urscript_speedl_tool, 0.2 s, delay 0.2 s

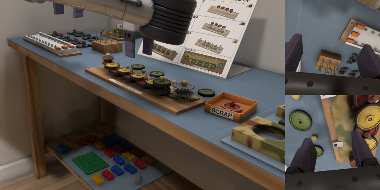R -2 236 973, 0 100 0, -76 0 -65, 61. L -261 143 1143, 0 100 0, -79 0 61, 94. Base. Camera 323, 2 37 93, 100 -4 0

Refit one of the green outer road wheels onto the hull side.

speedl(in_tool([-0.147, -0.122, 0.085, 0.00, 0.00, 0.00]), a=5) # right
rq_move(90) # right
speedl(in_tool([0.000, 0.000, 0.000, 0.00, 0.00, 0.00]), a=5) # left
rq_move(0) # left
set_base([0.000, 0.000, 0.00])
